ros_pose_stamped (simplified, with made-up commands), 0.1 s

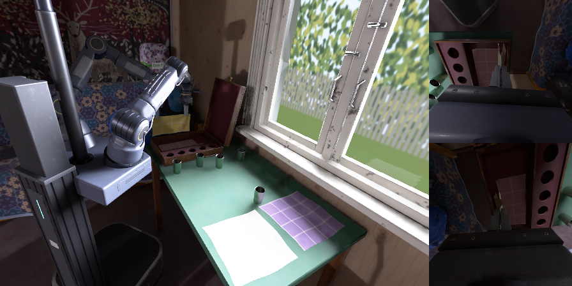R 624 -122 206, 0 0 -100, -66 -75 0, 2. L 486 0 206, 0 0 -100, 67 74 0, 2. Base. Camera -525 -794 669, 83 33 -45, 40 -91 6
right_pose: {position: {x: 0.6244, y: -0.1220, z: 0.2062}, orientation: {x: 0.935, y: -0.355, z: 0.001, w: 0.001}}
right_gripper: {position: 0.0018}
left_pose: {position: {x: 0.4863, y: -0.0001, z: 0.2061}, orientation: {x: -0.358, y: -0.934, z: -0.001, w: 0.000}}
left_gripper: {position: 0.0018}
base: {forward: 0.0000, left: 0.0000, turn_left: 0.000}

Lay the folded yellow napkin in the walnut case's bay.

right_pose: {position: {x: 0.6286, y: -0.1222, z: 0.2013}, orientation: {x: 0.937, y: -0.349, z: 0.000, w: 0.001}}
right_gripper: {position: 0.0000}
left_pose: {position: {x: 0.4889, y: -0.0017, z: 0.2006}, orientation: {x: -0.351, y: -0.936, z: -0.002, w: 0.001}}
left_gripper: {position: 0.0000}
base: {forward: 0.0000, left: -0.0001, turn_left: 0.000}
